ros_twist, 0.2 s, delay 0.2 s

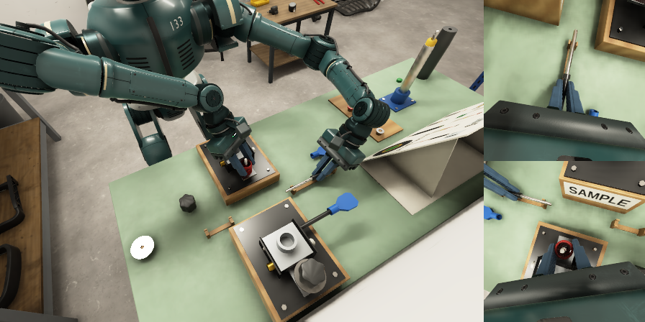R 444 76 81, 41 22 -88, 49 -87 1, 31. L 537 256 26, 0 -49 -87, -100 1 0, 9. Base. Camera 782 -88 606, -55 25 -80, 47 88 -5

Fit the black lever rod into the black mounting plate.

right_twist: {linear: {x: 0.000, y: 0.000, z: 0.000}, angular: {x: 0.00, y: 0.00, z: 0.00}}
right_gripper: {position: 0.044}
left_twist: {linear: {x: 0.000, y: 0.000, z: 0.000}, angular: {x: 0.00, y: 0.00, z: 0.00}}
left_gripper: {position: 0.000}
cmd_vel: {linear: {x: 0.000, y: 0.000}, angular: {z: 0.00}}
